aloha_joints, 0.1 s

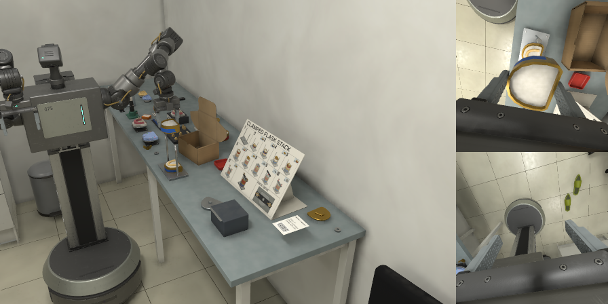R joints 142 31 -89 126 -84 53 -171, 333 -181 353, 1 0 -100, 0 -100 0, 110. L joints -4 132 17 132 -66 37 148, 331 427 257, 1 0 -100, 0 100 0, 77. Torso joints 700. Base. Camera 2064 -121 1039, -79 39 -46, 45 89 -1
[-0.064, 2.296, 0.300, 2.298, -1.159, 0.641, 2.580, 0.70, 2.485, 0.533, -1.550, 2.199, -1.460, 0.918, -2.982, 1.00, 0.700, 0.000, 0.000, 0.000]

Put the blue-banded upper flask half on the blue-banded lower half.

[-0.079, 2.304, 0.305, 2.286, -1.155, 0.643, 2.576, 0.56, 2.479, 0.531, -1.559, 2.188, -1.465, 0.911, -2.997, 1.00, 0.700, -0.007, 0.000, 0.000]
